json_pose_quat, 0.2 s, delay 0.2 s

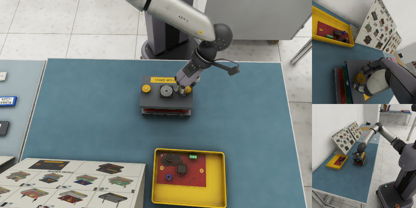R 476 -267 122, 0 1 -100, 10 -100 -1, 20, tips 12 21 104, 20 54 105, 5 54 105, -8 36 47. Base. Camera 711 -471 775, -34 13 -93, 47 88 -5
{"arm": {"position": [0.476, -0.267, 0.122], "rotation": [0.004, -0.999, -0.048, -0.001], "gripper": 0.020, "thumb": [0.012, 0.021, 0.104], "index": [0.020, 0.054, 0.105], "middle": [0.005, 0.054, 0.105], "ring": [-0.008, 0.036, 0.047]}, "base": [0.000, 0.000, 0.000]}

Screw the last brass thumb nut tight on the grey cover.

{"arm": {"position": [0.477, -0.267, 0.123], "rotation": [-0.001, -0.976, 0.216, 0.001], "gripper": 0.004, "thumb": [0.016, 0.039, 0.100], "index": [0.019, 0.044, 0.103], "middle": [0.005, 0.050, 0.103]}}
